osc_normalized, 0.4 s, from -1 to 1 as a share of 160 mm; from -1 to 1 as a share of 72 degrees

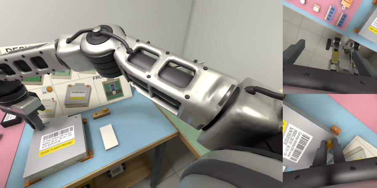R 529 51 56, 0 1 -100, 83 56 1, 14. L 371 253 256, 0 0 -100, 0 -100 0, 110. Head -40 38. Camera 106 -55 393, 60 -51 -62, -64 -77 0

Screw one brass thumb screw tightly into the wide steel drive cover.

[0.004, 0.004, 0.000, 0.000, 0.002, -0.674, 0.85, 0.000, 0.000, 0.000, 0.000, 0.000, 0.000, -1.00, 0.000, 0.000]
